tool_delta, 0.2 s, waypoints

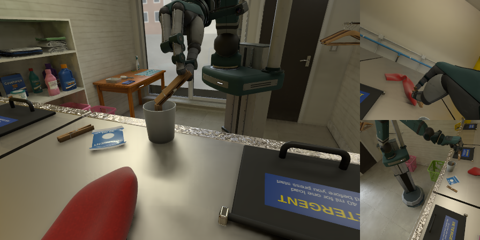R 5 55 301, 1 81 -59, -53 -49 -69, 2, tips 15 34 124, 16 56 125, 6 45 63. Camera 1489, -1 42 91, 100 2 0

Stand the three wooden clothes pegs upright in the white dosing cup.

R488507479499519531499t501507498i501494498m500500500
